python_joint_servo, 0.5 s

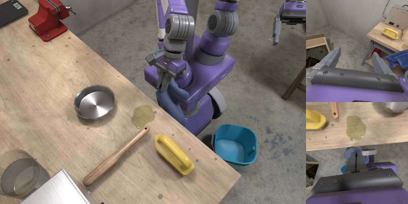R joints 49 -55 19 136 -17 73 -128, 122 -318 982, 2 -34 -94, -100 -8 1, 7. L joints -29 -18 -8 122 29 35 116, 364 36 1105, 51 -73 -45, -84 -53 -9, 94. Torso joints 38. Camera 476 -671 1646, -42 36 -84, 69 72 -4
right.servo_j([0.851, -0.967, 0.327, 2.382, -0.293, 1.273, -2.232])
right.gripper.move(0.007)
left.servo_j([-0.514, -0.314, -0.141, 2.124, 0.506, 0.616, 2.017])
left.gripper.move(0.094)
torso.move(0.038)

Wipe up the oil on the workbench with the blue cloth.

right.servo_j([0.930, -0.696, 0.179, 2.422, -0.442, 0.920, -2.244])
right.gripper.move(0.005)
left.servo_j([-0.513, -0.313, -0.139, 2.123, 0.505, 0.616, 2.019])
